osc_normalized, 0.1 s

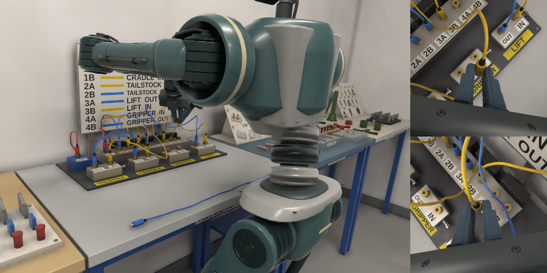R 587 -171 148, 27 48 -83, 87 -49 0, 13. L 482 -64 172, 28 -40 -87, -84 -54 -3, 12. Base. Camera -397 653 408, 69 -68 -25, -69 -72 6

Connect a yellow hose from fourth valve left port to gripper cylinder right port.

[0.018, 0.019, -0.092, 0.000, 0.000, 0.000, 1.00, 0.025, -0.036, -0.080, -0.045, -0.016, 0.017, 1.00, 0.000, 0.000, 0.000]
